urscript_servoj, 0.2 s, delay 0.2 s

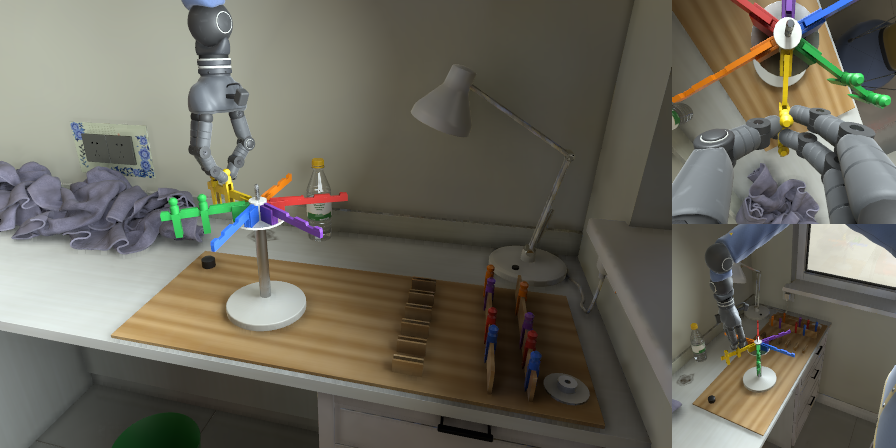R joints 108 31 -123 104 -67 13 12, 741 -179 275, -8 -3 -100, -85 52 5, 1, tips 0 -13 175, 15 15 178, -15 5 175. Torso joints 851. Base. Camera -56 -615 558, 88 24 -41, 25 -97 -1
servoj([1.8881, 0.5348, -2.1423, 1.8074, -1.1754, 0.2338, 0.2021])
rq_move(254)
set_thumb([0.000, -0.013, 0.175])
set_index([0.015, 0.015, 0.178])
set_middle([-0.015, 0.005, 0.175])
set_torso([0.851])
set_base([0.000, 0.000, 0.0000])

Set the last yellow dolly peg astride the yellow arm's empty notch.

servoj([1.8790, 0.5269, -2.1634, 1.8067, -1.1496, 0.2155, 0.1646])
rq_move(255)
set_thumb([0.000, -0.007, 0.172])
set_index([0.015, 0.005, 0.174])
set_base([0.000, 0.000, -0.0001])
